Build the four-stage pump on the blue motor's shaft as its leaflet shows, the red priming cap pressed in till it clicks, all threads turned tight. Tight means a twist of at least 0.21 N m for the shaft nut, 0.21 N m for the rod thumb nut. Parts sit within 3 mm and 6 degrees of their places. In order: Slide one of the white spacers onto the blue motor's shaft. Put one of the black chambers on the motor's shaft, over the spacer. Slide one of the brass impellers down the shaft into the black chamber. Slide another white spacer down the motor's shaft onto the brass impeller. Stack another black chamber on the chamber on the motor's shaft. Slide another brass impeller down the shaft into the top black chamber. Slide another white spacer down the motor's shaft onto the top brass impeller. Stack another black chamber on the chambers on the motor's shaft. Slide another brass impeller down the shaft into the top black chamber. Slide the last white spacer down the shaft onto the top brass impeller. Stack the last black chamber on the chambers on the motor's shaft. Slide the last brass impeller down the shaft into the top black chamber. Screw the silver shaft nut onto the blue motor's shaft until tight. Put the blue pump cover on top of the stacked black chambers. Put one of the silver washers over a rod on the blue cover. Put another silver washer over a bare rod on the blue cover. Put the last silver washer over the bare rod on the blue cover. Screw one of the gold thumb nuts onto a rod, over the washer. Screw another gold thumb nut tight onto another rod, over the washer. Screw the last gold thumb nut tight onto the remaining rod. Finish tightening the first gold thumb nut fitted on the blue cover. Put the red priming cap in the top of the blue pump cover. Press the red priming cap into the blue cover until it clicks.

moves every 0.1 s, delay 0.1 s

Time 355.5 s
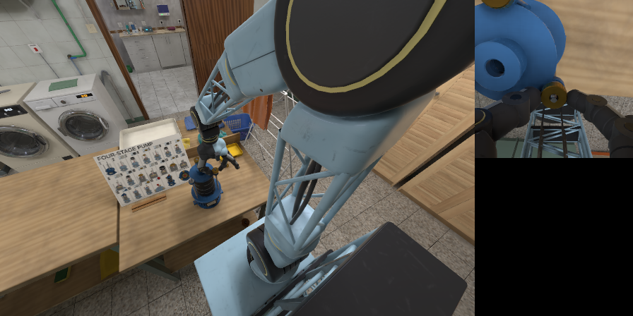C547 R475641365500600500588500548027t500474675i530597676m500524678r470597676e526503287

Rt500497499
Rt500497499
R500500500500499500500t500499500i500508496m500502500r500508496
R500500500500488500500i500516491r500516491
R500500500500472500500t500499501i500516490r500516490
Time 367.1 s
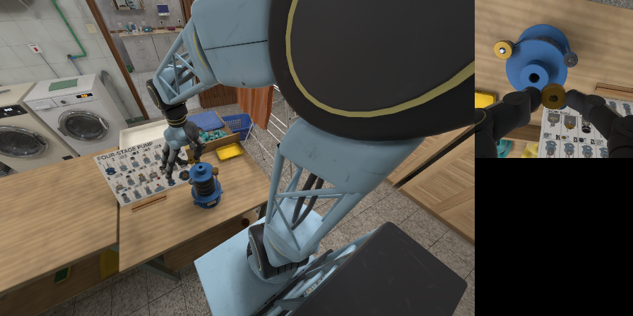C547 R451620356500600501420501440024t500475675i530601674m500522678r470598676e525503281

R493520486499491500500
R498514495499495500500
R499507499
hold
hold
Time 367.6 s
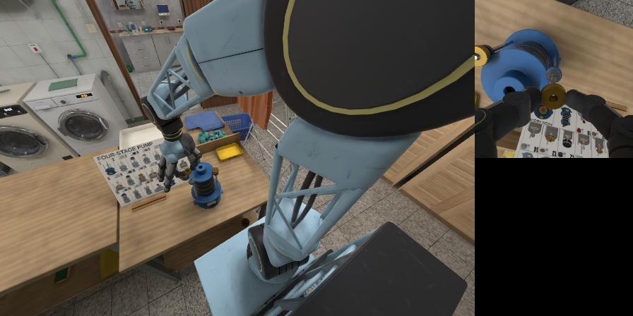C547 R449626352500600500425501434024t500475675i530601674m500522678r470598676e524503283

hold
R501506500499500501500
R501513500
R501518501499500501500
R501518501499500501500
R501515500
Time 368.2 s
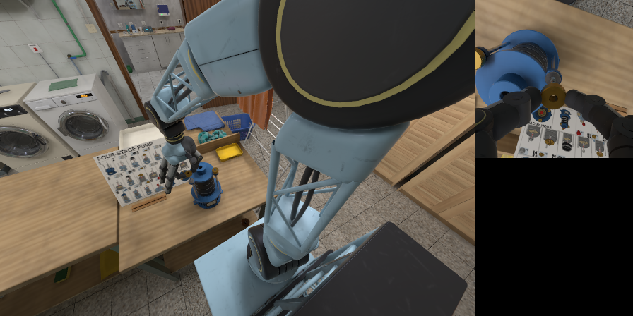C547 R449630352499600499425499434024t500475675i530601674m500522678r470598676e523503285

R501511500
R500509500
R500510500
R500509500501500499500
R500507500502502499500
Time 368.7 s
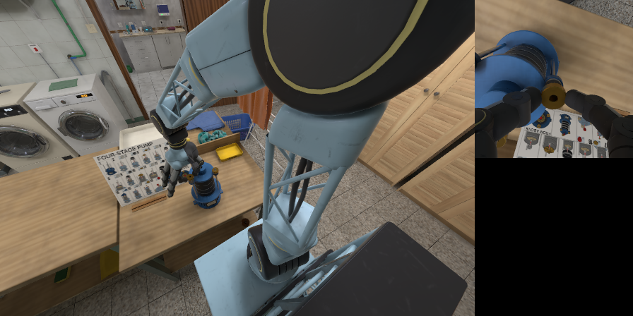C547 R449637352499600498425498434024t500475675i530601674m500522678r470598676e522503290

R500504499502517499500
R501501499501533500500
R501500500500542500500
R501500500500543500500
R501500500500543500500
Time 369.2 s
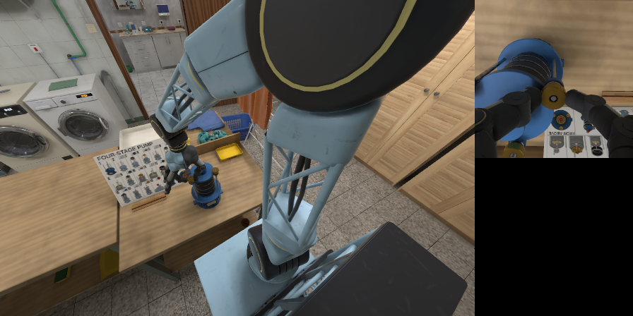C547 R449639352500600500406500466024t500475675i530601674m500522678r470598676e521503290

R501499499500544500500
R501500499500544500500
R500500499500543500500
R500500499500543500500
R500500499500544499500t500505499m500492498
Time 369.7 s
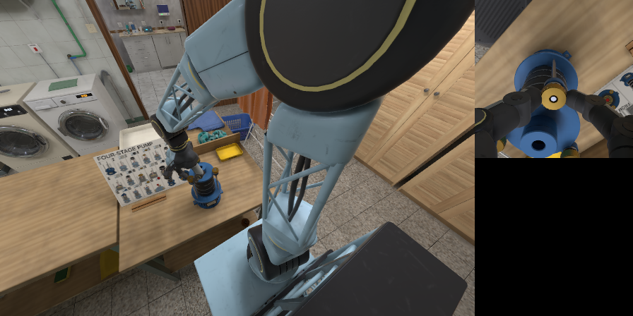C547 R449639352500600500408500540024t500475675i530601674m500522678r470598676e521503290

R500500499500544499500t500501500m500499500
R500500499500541500500t500499500m500501500
R500500499500526500500
R501500500500511500500t500499500
R500500500t500498500m500500499
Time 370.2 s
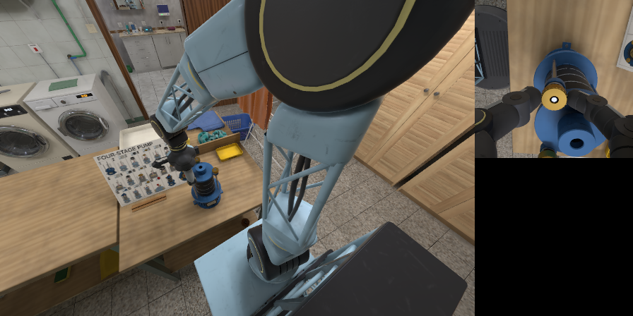C547 R449639352500600500454500589028t500474676i530601674m500525678r470598676e521503290

Rt500496500m500502500
hold
Rt500499500m500502500
R500499500500491500500i500504497r500505497
R500499501500475500500t500500499i500513491r500515491
